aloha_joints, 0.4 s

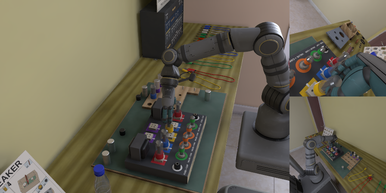R joints -47 18 -38 98 51 71 -101, 425 211 141, -1 0 -100, -6 100 0, 21, tips 13 21 104, 18 54 106, 3 54 105. Torso joints 460. Base. Camera 194 988 781, 32 -77 -55, -94 -35 -5
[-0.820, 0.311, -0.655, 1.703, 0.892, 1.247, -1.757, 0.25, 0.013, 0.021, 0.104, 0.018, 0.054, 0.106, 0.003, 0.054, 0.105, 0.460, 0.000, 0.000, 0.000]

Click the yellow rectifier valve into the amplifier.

[-0.809, 0.326, -0.641, 1.739, 0.920, 1.212, -1.804, 0.07, 0.014, 0.032, 0.101, 0.017, 0.045, 0.103, 0.004, 0.051, 0.104, 0.460, 0.000, 0.000, 0.000]
